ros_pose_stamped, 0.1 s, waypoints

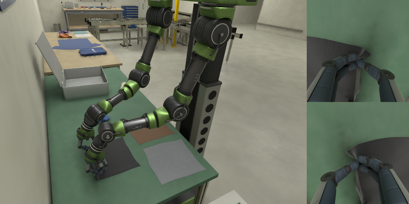R 610 -13 29, -2 0 -100, -100 0 2, 0, tips 0 -8 141, 12 8 144, -12 9 145. L 604 163 29, -3 0 -100, 100 7 -3, 0, tips 0 7 142, 12 -10 145, -12 -8 145. Base. Camera 682 833 817, -42 -75 -51, -88 46 4
right_pose: {position: {x: 0.6097, y: -0.0130, z: 0.0289}, orientation: {x: 0.706, y: -0.708, z: -0.010, w: 0.007}}
right_gripper: {position: 0.0000}
right_thumb: {thumb_x: 0.0000, thumb_y: -0.0075, thumb_z: 0.1413}
right_index: {index_x: 0.0115, index_y: 0.0077, index_z: 0.1438}
right_middle: {middle_x: -0.0115, middle_y: 0.0090, middle_z: 0.1446}
left_pose: {position: {x: 0.6036, y: 0.1630, z: 0.0291}, orientation: {x: -0.683, y: -0.731, z: 0.009, w: 0.009}}
left_gripper: {position: 0.0000}
left_thumb: {thumb_x: 0.0000, thumb_y: 0.0070, thumb_z: 0.1417}
left_index: {index_x: 0.0115, index_y: -0.0099, index_z: 0.1447}
left_middle: {middle_x: -0.0115, middle_y: -0.0077, middle_z: 0.1448}
base: {forward: 0.0000, left: 0.0000, turn_left: 0.000}

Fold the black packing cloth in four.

right_pose: {position: {x: 0.5907, y: -0.0142, z: 0.0534}, orientation: {x: 0.705, y: -0.709, z: -0.014, w: 0.014}}
right_thumb: {thumb_x: 0.0000, thumb_y: 0.0037, thumb_z: 0.1359}
right_index: {index_x: 0.0115, index_y: -0.0010, index_z: 0.1399}
right_middle: {middle_x: -0.0115, middle_y: -0.0016, middle_z: 0.1400}
left_pose: {position: {x: 0.5845, y: 0.1630, z: 0.0540}, orientation: {x: -0.682, y: -0.731, z: 0.014, w: 0.014}}
left_thumb: {thumb_x: 0.0000, thumb_y: -0.0059, thumb_z: 0.1356}
left_index: {index_x: 0.0115, index_y: 0.0017, index_z: 0.1398}
left_middle: {middle_x: -0.0115, middle_y: 0.0035, middle_z: 0.1395}
base: {forward: 0.0000, left: 0.0001, turn_left: 0.000}
